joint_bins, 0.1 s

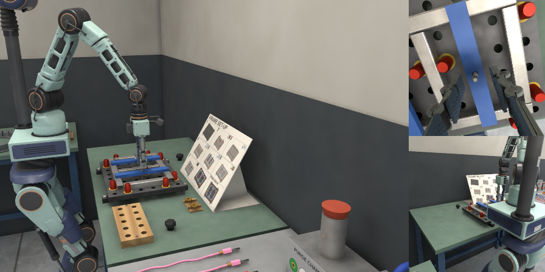R joints 44 27 13 121 -11 34 -24, 375 -222 920, 0 0 -100, 1 -100 0, 42. Torso joints 390. Base. Camera 144 -1626 1454, 32 90 -29, 94 -34 -1

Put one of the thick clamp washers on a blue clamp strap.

130 131 128 116 129 136 124 70 128 128 128 128
